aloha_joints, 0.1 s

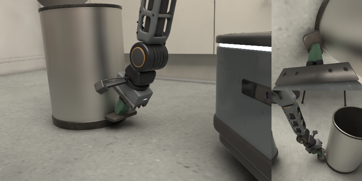R joints 45 97 68 9 -21 85, 437 -389 56, 38 -46 -80, 53 -61 59, 0. Torso joints 30. Camera 442 299 259, -6 -97 -22, -100 8 -5
[0.781, 1.688, 1.184, 0.158, -0.368, 1.487, 0.00, 0.030]

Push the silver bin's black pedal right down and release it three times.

[0.781, 1.669, 1.203, 0.159, -0.369, 1.486, 0.01, 0.030]
